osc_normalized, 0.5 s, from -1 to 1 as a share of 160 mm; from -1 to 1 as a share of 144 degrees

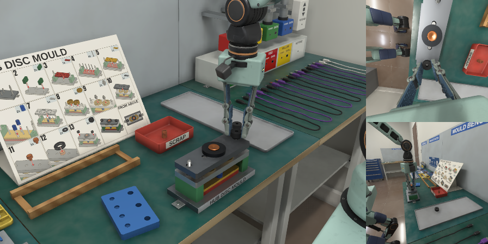R 385 -70 126, 0 0 -100, 95 31 0, 27. Base. Camera -21 633 561, 56 -69 -46, -77 -63 0

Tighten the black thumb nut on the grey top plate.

[0.002, 0.000, -0.001, 0.000, 0.004, -0.445, 0.75, 0.000, 0.000, 0.000]
